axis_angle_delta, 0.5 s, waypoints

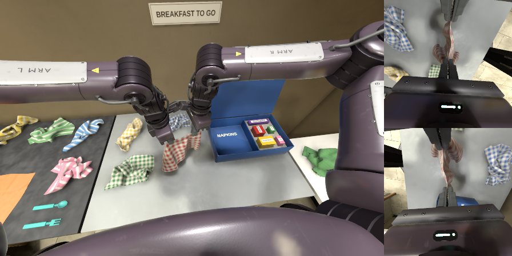R 436 -62 242, -3 14 -99, 98 22 0, 2. L 411 36 241, 3 -14 -99, -98 -22 0, 2. Base. Head -8 52. Camera 131 -11 669, 61 -9 -79, -14 -99 0

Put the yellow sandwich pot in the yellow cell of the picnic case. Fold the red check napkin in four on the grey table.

right position: 0.5 0.3 1.6; rotation: 0.00 0.00 -1.00 12.9; gripper: 0.5
left position: 2.8 0.8 1.6; rotation: -0.01 -0.02 -1.00 13.3; gripper: 0.0
base: 0.0 -0.1 0.0
